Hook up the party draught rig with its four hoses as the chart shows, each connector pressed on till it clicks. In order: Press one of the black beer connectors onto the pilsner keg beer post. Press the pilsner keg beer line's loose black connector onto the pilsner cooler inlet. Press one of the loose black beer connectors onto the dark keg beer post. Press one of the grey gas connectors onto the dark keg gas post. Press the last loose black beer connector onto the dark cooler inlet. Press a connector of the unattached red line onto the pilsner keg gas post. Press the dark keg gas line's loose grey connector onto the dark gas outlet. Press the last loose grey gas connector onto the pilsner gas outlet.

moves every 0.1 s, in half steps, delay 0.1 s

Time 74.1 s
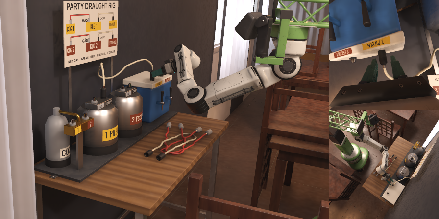C517 R495607751429548551440495420038e541608642

R511538412460522487500
R507544406456526486500
R505548404454528485500
R503550404452528485500
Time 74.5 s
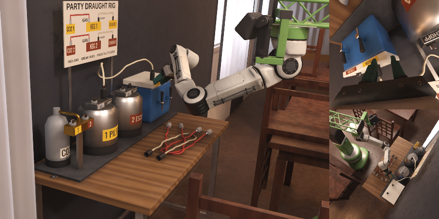C517 R497615732442568545426480436038e539604627

R503548404452528485500e493468442
R504548402452528485500e494466447
R503546399452528485500e495466451
R503548397452528485500
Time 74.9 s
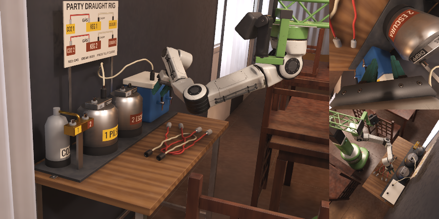C517 R498625712457585529413469461038e538598616

R502546395452528485500
R502544395452526485500
R501542397452526487500
R503542399454528487500e497466472
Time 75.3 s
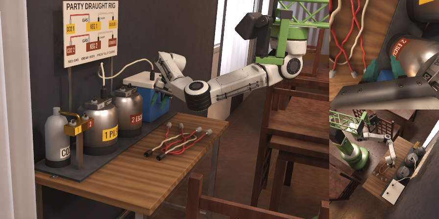C517 R498635690469595505405470490038e538592608

R503542399454526485500
R501540399454526485500
R501540399452526485500
R501538397452528487500
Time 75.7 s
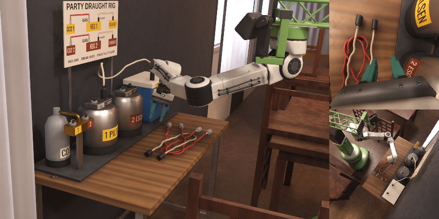C517 R498644669477595478404481518038e538587603

R501542405456526488500
R499544421459524489500
R500542448467518491500
R499536473479512494500
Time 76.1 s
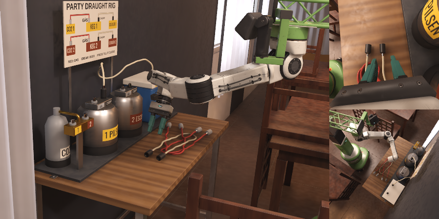C517 R498652653478588457407495537038e538585601

R501524490488506497500e494498515
R501510498e495496509
hold
hold
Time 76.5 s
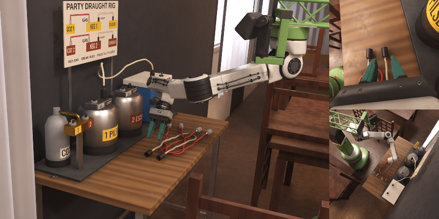C517 R497656651478585451408500540038e537585604

hold
hold
hold
R492526483500504500500
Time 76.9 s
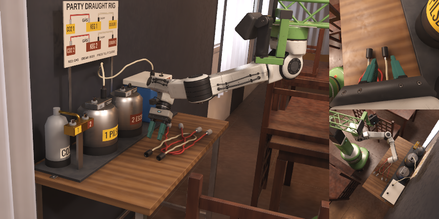C517 R497656651478585452408500540038e537585604

R484550469500508500500
R481560462500508500500
R484554467501508498500
R488542474
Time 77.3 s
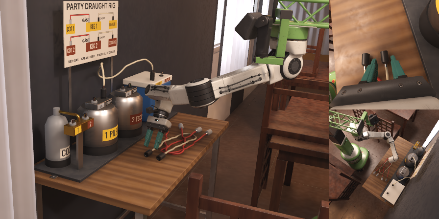C517 R494667644476585453411500545038e540589600

R492526483500502500500
R498512493
R499504498
hold
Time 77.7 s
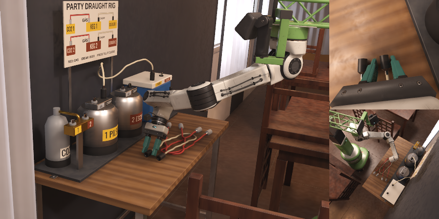C517 R493671642476585453411500546038e541591599

R500498500500500500462
hold
hold
hold
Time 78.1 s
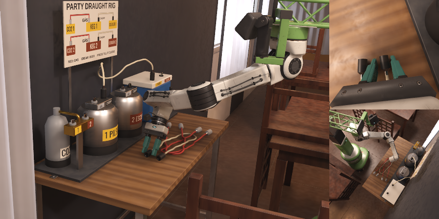C517 R493671642476585453411501546038e541591599

hold
hold
hold
hold
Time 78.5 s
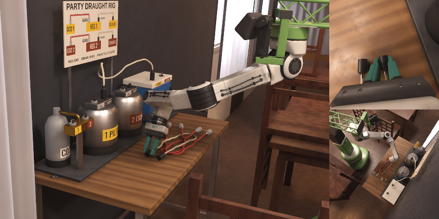C517 R493671642476585453411501546024e541591599

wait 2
R499484502501498502500
R501464504505496504500
R499442510514490504500
R497430520521484506500
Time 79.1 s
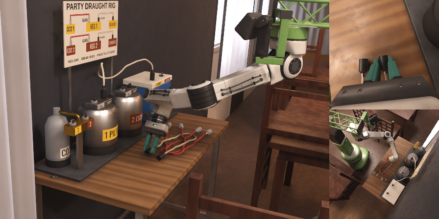C517 R493666642476586455410498544024e541589597

R490426539530476510500e503478480
R485430554538470514500
R483434562541468515500
R482438566544468514500
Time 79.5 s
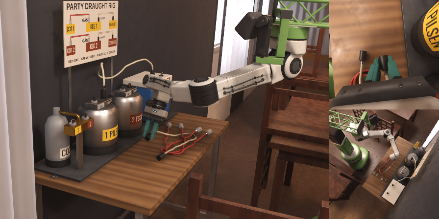C517 R491651651475593471405482525024e542586594

R480436567544468514500
R480434565543466516500
R480434565545466516500
R480434565545468516500e501510504
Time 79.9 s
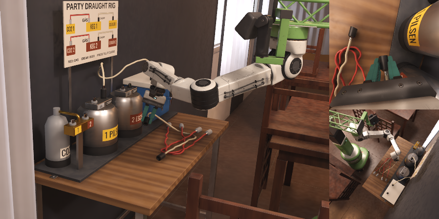C517 R487637665469595495405469493024e542589594

R480432567543468516500
R480430565543466516500
R478432565545466516500
R478432565545466516500
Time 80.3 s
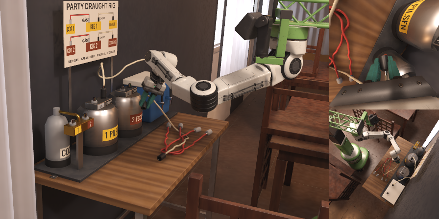C517 R482623679457589516415466460024e542592597

R478434567543468516500
R475436568543468516500
R476446572545466516500
R473454578545466516500e491520547
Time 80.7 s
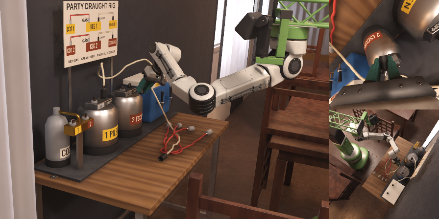C517 R477610693443576531431475432024e540596605

R471464577543468516500
R468470572539470515500
R461488560532476513500
R455502544522482510500
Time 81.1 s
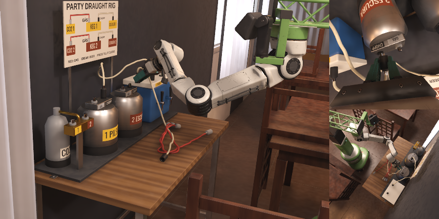C517 R471603709428559536451493413024e539601616

R462510527515488506500
R471510515510494503500
R484508506504498501500
hold
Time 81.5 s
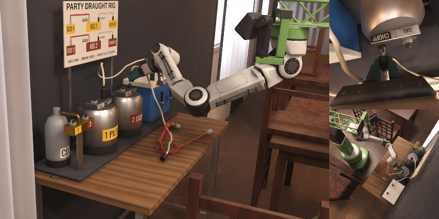C517 R464605714423553536457500410024e539603621

hold
hold
hold
hold
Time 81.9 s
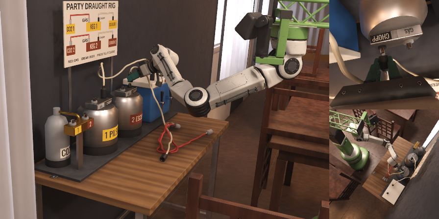C517 R463605714423553536457500410024e539603621

R501502498
R501506498500498500500
R501510498
R502510501
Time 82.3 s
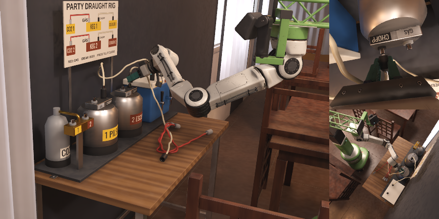C517 R463606714423553536458500409024e540604621

R501510498
R500508500
R502510499
R502512499499500498500
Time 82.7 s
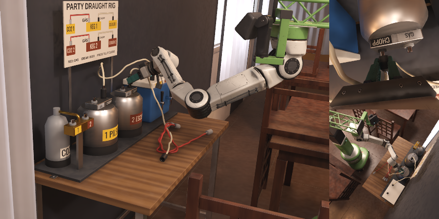C517 R463607714423552536458500409024e540605621

R502516499
R502520499e501500498
R505524497e501500498
R505518497
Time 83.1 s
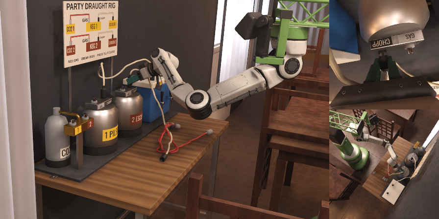C517 R463609714422551536458500409024e541605620

R505522497
R505524497
R505528497
R505522497
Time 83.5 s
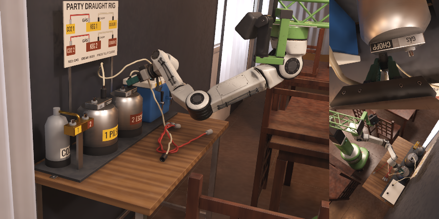C517 R463610714422551536458500409024e541606620

hold
R505520497
R505516497
R505510497
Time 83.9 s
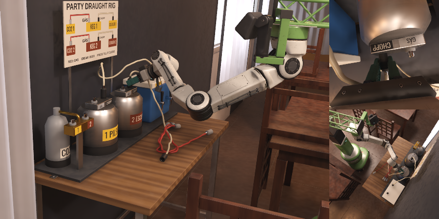C517 R463610714422551537458500409024e541607620

R505506497
R505500497
R502496499
R502492499
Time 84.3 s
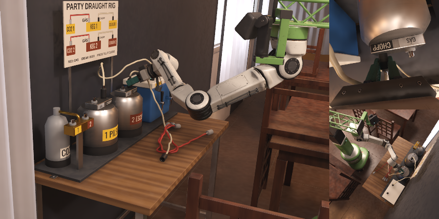C517 R463610714423552536458500409024e541606621

hold
hold
hold
hold
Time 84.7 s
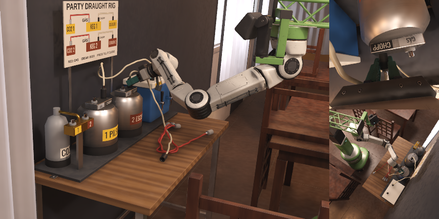C517 R463610714423553535458500409024e541605621

hold
hold
hold
hold
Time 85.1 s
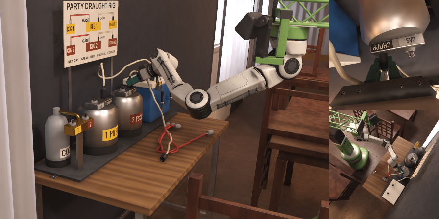C517 R463610714423554535458500409024e541605621

hold
hold
hold
hold
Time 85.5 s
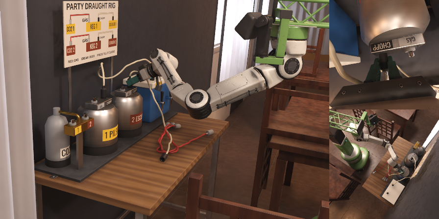C517 R463610714423554535458500409024e541605621

hold
hold
hold
hold
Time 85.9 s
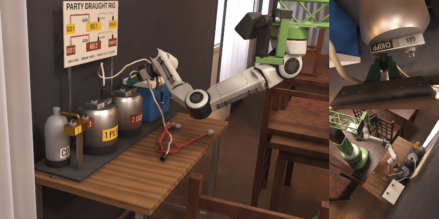C517 R463610714423554535458500409024e540605621

hold
hold
R500498500500500500500
hold
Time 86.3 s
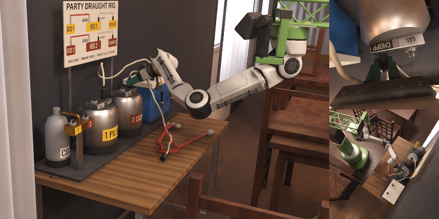C517 R463610714423554535458500409024e540605621

hold
hold
R500498500500500500514
hold
